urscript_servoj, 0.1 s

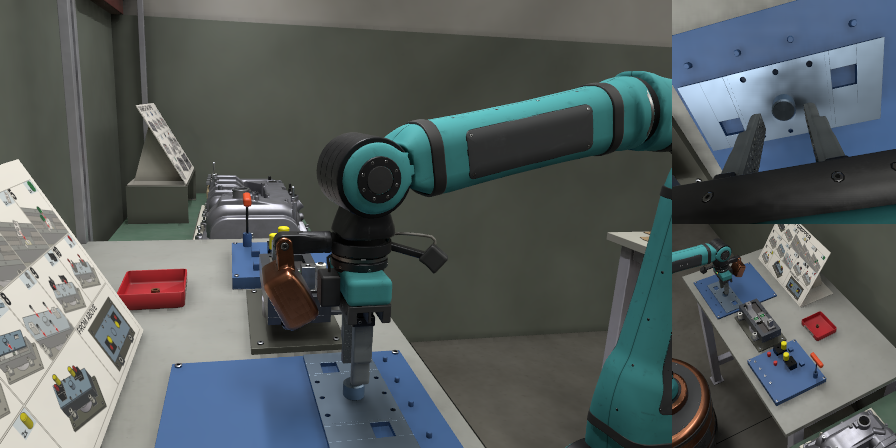R joints -24 -15 116 0 79 9, 462 181 939, 0 0 -100, -26 96 0, 40. Camera 450 753 1241, 7 -97 -23, -100 -8 3
servoj([-0.4249, -0.2577, 2.0254, 0.0001, 1.3749, 0.1583])
rq_move(161)

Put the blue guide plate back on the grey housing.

servoj([-0.4249, -0.2525, 2.0635, 0.0004, 1.3312, 0.1582])
